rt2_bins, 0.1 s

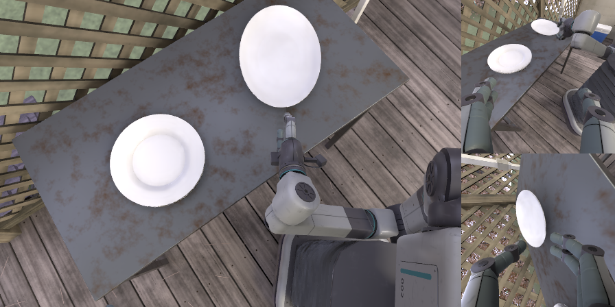R 367 -404 116, 13 -87 -47, -6 47 -88, 37, tips 0 -27 145, 12 27 146, -12 27 146. L 582 85 245, -12 -80 -58, -98 17 -4, 126, tips 0 75 145, 12 -74 147, -12 -74 147. Camera 442 -108 855, 7 -26 -96, -98 -18 -3

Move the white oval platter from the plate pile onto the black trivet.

0 128 130 132 128 128 128 178 128 128 128 128 128 128 128 128 128 128 128 128 128 128 128 0 128 128 128 128 128 128 128 128 128
